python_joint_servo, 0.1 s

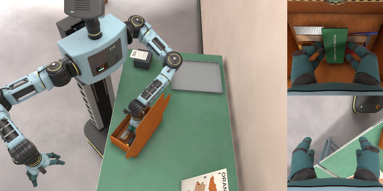R joints 95 105 -88 109 91 -97 -86, 330 -519 241, 0 0 -100, 0 100 0, 112, tips 19 -66 131, 19 66 131, -19 66 131, -19 -66 131. L joints 72 10 -100 93 72 -78 9, 376 -41 51, -1 0 -100, -22 97 0, 60, tips 19 38 131, 19 -38 131, -19 -38 131, -19 38 131. Torso joints 741. Base. Camera 826 -413 1220, -42 39 -82, 69 73 0
right.servo_j([1.653, 1.841, -1.532, 1.904, 1.587, -1.689, -1.508])
right.gripper.move(0.112)
right.move_thumb(0.019, -0.066, 0.131)
right.move_index(0.019, 0.066, 0.131)
right.move_middle(-0.019, 0.066, 0.131)
right.move_ring(-0.019, -0.066, 0.131)
left.servo_j([1.258, 0.176, -1.737, 1.624, 1.251, -1.370, 0.160])
left.gripper.move(0.060)
left.move_thumb(0.019, 0.038, 0.131)
left.move_index(0.019, -0.038, 0.131)
left.move_middle(-0.019, -0.038, 0.131)
left.move_ring(-0.019, 0.038, 0.131)
torso.move(0.741)
base.move(0.000, 0.000, 0.000)

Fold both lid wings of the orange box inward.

right.gripper.move(0.091)
right.move_thumb(0.019, -0.054, 0.131)
right.move_index(0.019, 0.053, 0.131)
right.move_middle(-0.019, 0.054, 0.131)
right.move_ring(-0.019, -0.054, 0.131)
left.servo_j([1.332, 0.198, -1.681, 1.702, 1.321, -1.442, 0.186])
left.move_middle(-0.019, -0.039, 0.131)
